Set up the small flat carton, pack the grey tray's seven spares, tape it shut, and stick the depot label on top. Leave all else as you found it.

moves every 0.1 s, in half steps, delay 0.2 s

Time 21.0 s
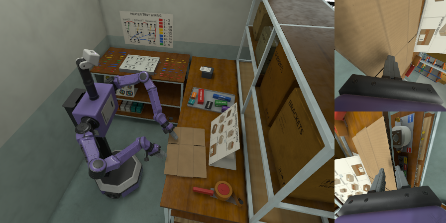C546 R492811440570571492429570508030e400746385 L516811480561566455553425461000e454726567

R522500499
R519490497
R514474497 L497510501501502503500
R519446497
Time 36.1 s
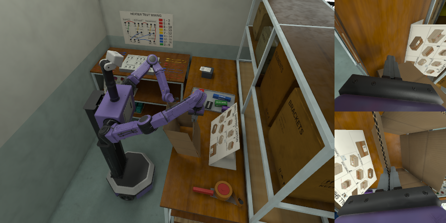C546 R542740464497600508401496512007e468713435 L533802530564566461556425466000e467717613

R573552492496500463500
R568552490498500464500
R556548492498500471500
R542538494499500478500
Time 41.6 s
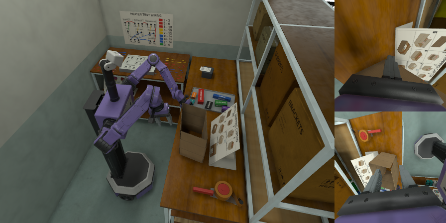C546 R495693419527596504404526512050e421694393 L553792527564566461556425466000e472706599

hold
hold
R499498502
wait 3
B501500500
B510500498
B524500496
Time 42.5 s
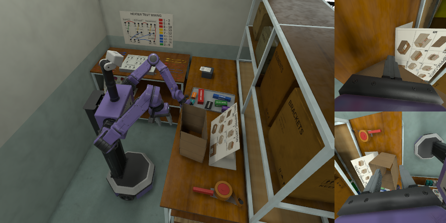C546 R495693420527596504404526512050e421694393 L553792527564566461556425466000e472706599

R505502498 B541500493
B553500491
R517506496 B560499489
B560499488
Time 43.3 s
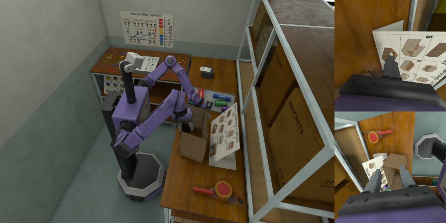C546 R524693410526596503405525517050e448694387 L586792515562566458555425463000e507706590

hold
hold
hold
hold
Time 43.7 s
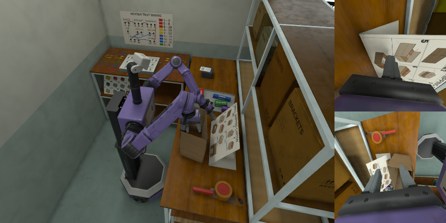C546 R531693408526596503405525517050e455694385 L594792513562566458555425463000e515706589

hold
hold
hold
hold
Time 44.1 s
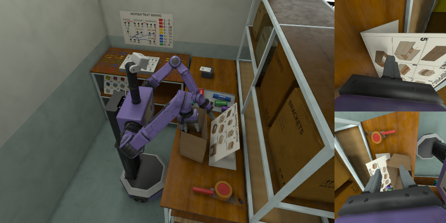C546 R529693408527596502405526517050e454694385 L593792513562566458555425463000e515706589

hold
hold
hold
hold
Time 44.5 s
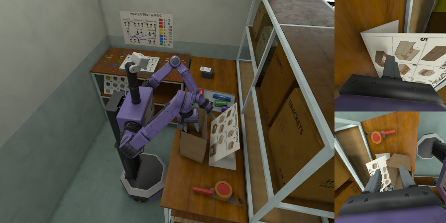C546 R529693408527596502405526517050e454694385 L592791513562566458555425463000e515706589

R500502500500500500510
R502514496498494499500
R509532489497486501500
R520564478493474501500
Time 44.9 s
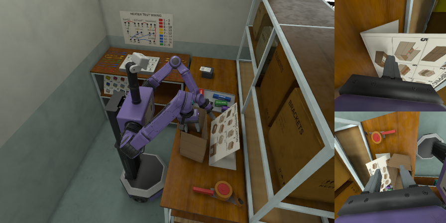C546 R529693408527596502405526517061e454694385 L593792513562566458555425463000e515706589

R531592470490464502500
R537614464488456503500
R539622460488452503500e523584451
R540626458488450503500
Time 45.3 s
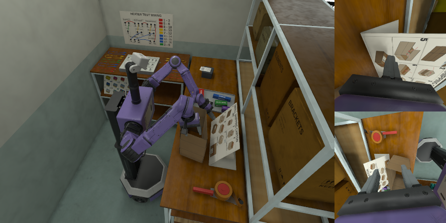C546 R532700406526597502404526506060e456699381 L593791513562566458555425463000e515706589

R540626458488450503500
R542628459488450503500
R542628459486450503500
R540628458486448503500
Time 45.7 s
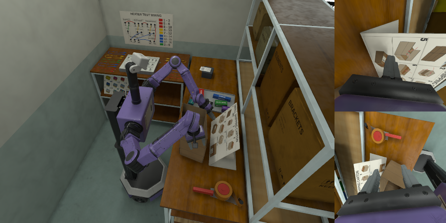C546 R538720400523597502405523479060e459712374 L593792513562566458555425463000e515706589

R540626458486448503500
R540626458488448503500e507566483
R540626458488450503500e510564487
R540628458488450502500
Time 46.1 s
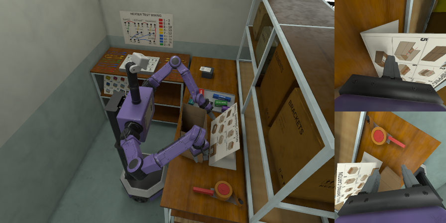C546 R544739393521598501414519452060e461722370 L593792513562566458555425463000e515706588

R542628459487450501500
R542628459487448501500
R542626459486448503500
R540626458486448503500
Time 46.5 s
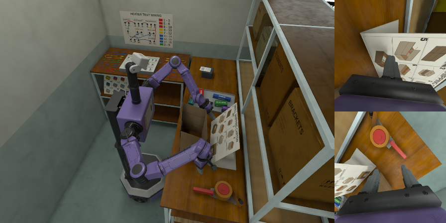C546 R551759387519598501430514430060e463732369 L593792513562566458555425463000e515706589

R542626457486450503500e522546505
R542626459487450501500e525548507
R539622460487452501500e529546508
R532602466488460502500e526536511
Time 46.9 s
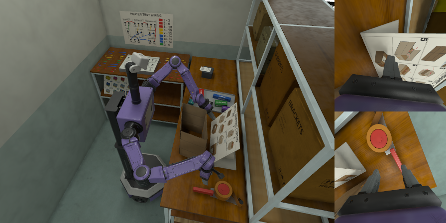C546 R557779381517598499452507413060e466738369 L593792513562566458555425463000e515706589

R525576474491470500500e522526510
R515544485496482500500e515516506
hold
R503508499
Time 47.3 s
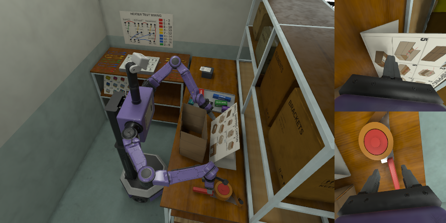C546 R563796375516599496473501404060e470744371 L593792513562566458555425463000e515706589

hold
hold
hold
R500526500500498500500
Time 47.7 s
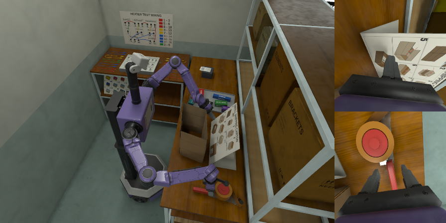C546 R564799374517599496477500403060e471745371 L593792513562566458555425463000e515706588

R499552502
R499574502
R499580502
R499572502
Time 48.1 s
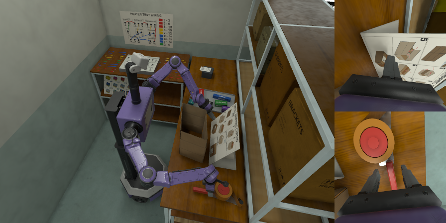C546 R564803374517599496478500403060e471746371 L593791513562566458555425463000e515706588

R499562502
R500540500
R500522500
hold
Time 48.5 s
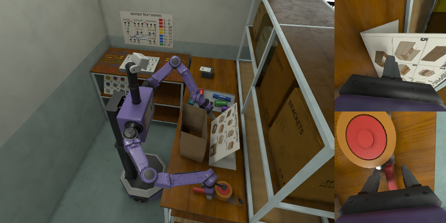C546 R564814374516599497478500402060e471749372 L593792513562566458555425463000e515706588

hold
hold
hold
Le503520519
Re498508499 Le505542539
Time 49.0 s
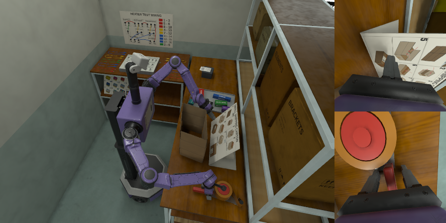C546 R564816374517599497478500402060e471750372 L593792513562566458555425463000e515706588

L500500500e507564555
Le504578561
Le502588560
Le500592555
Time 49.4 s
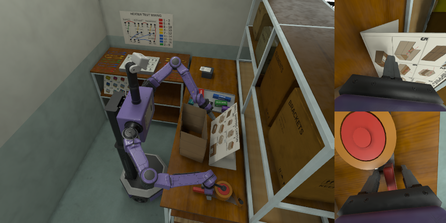C546 R564816374517599497478500402060e471751372 L593792513562566458555425463000e515711593

Le500596546
Le495590541
Le494588534
Le493576527
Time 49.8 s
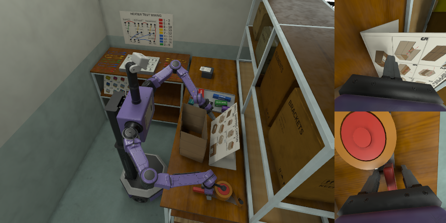C546 R564816374517599497478500402060e471751372 L593792513562566458555425463000e516724601

hold
hold
hold
hold
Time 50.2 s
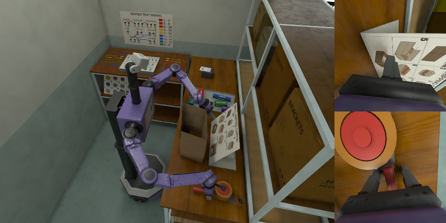C546 R564816375517599497478500402060e471751372 L593792513562566458555425463000e515736605

hold
R500500500500498500460 L500500500500500500540
R500500500500498500460 L500500500500500500540
R500500500500500500460 L500500500500500500540
R500500500500500500474 L500500500500500500513
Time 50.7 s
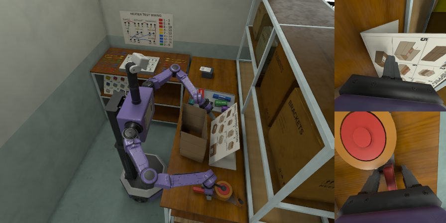C546 R564816374517599497478500402055e471752372 L593792513562566458555425463006e515737606

hold
hold
L498496499
R500492500 L497486497505504498500
R500484500 L494468489510510498500
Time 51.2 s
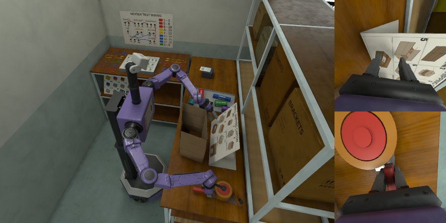C546 R564816374517599497478500402026e471751372 L593792513562566458555425463050e515737606

R500468500 L492438479519518495500e508474486
R500454500499502497500 L487408470528526495500
R497446501500506496500 L483382464534532493500
R495444502499512497500 L482372462534536493500
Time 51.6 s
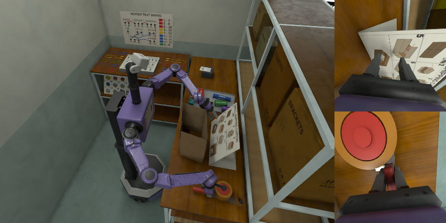C546 R564815374516599497478500402026e472751372 L592788512561567458552426458050e515735605

R491450505499518497500 L480372461533540495500
R488460508501522498500 L483378460530540496500e510446463
R482468512501524498500 L482390462528542495500e512458462
R478476516501524498500 L483400464527544494500
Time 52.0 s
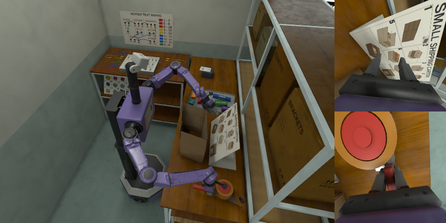C546 R563807375516599495473500404026e471748371 L590770506557572460540434437050e517726601

R472480519501524498500 L482414466527546494500
R467486521501526498500 L483424469525546493500
R464490523501526498500 L485436469522546494500
R461494525499526497500 L486444472521546492500
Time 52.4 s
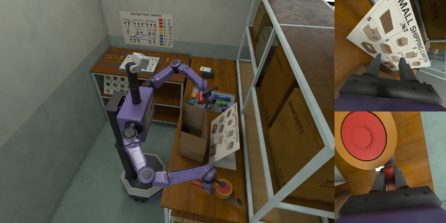C546 R560803376515599493461500408026e468746370 L588753500549577459522444420050e518720595

R458498527498526499500 L487454475521546492500
R457502529500524500500 L486462477519546491500
R454502530500524500500 L487468479519546491500
R453504532501524498500 L489472480517546490500
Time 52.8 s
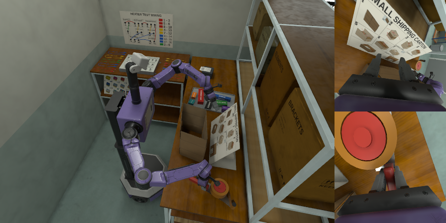C546 R554802380515599491448500415026e464745368 L585744496542580458499454411050e520716590

R452506531501526498500e467506490 L490476483517546490500e514504473
R451508533501526498500 L489478484517546490500
R449510532500526500500 L489482486517546490500
R451508533498526499500 L489484486517548490500
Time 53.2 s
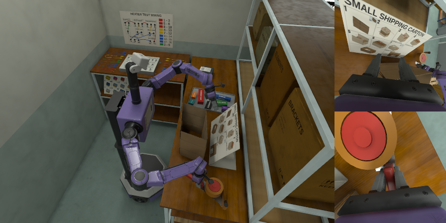C546 R547803385513599489437500422026e460744367 L584740492535583456474464410050e522715586

R448508534498524499500 L490486487516548489500
R448508534499524497500 L491486490516548489500
R448508534499524497500 L491486490516546487500
R451508533500526500500 L491486490516546487500
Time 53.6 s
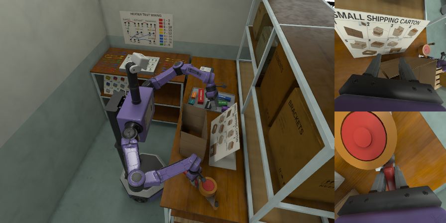C546 R539805389511599488426500432026e455745365 L582737490528585456450474417050e523715582

R451508533500526500500 L491486490516546487500
R452508531500526500500 L491486490515546487500
R452508531498524499500 L493484491515548487500
R452504529498524499500 L493480491515546485500e507500473
